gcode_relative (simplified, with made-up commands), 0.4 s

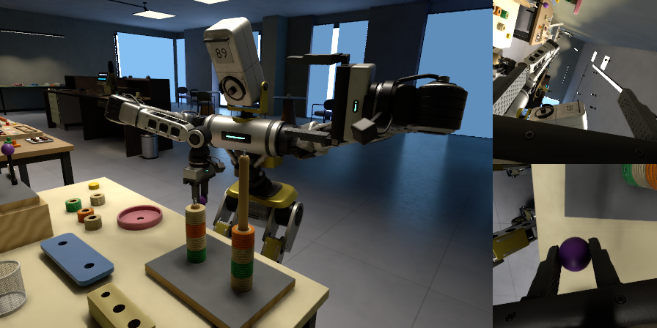R 272 -30 147, 0 -1 -100, 100 9 0, 33. L 479 343 499, -1 -100 2, 14 2 99, 110. Base. Camera 972 534 533, -83 -47 -28, -50 87 2

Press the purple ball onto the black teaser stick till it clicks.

T1 G91 G1 X22.3 Y89.6 Z19.5 A0.2 B0.0 C-0.1 S23.1
